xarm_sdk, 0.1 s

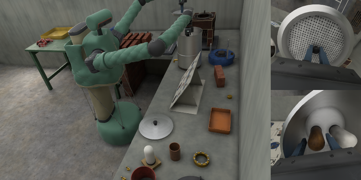R 760 176 266, 0 0 -100, -9 100 0, 66. L 686 520 414, 0 0 -100, 0 100 0, 21. Camera 884 -1464 1002, -31 75 -58, 95 27 -17
right.set_servo_cartesian([760.3, 175.7, 266.0, -179.9, 0.2, -174.8])
right.set_gripper_position(507)
left.set_servo_cartesian([685.7, 519.6, 413.7, 179.8, -0.1, 180.0])
left.set_gripper_position(162)

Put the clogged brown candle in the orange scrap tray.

right.set_servo_cartesian([760.5, 176.0, 266.1, -179.9, 0.2, -174.7])
right.set_gripper_position(198)
left.set_servo_cartesian([685.7, 519.7, 414.1, 179.8, -0.1, 180.0])
left.set_gripper_position(0)
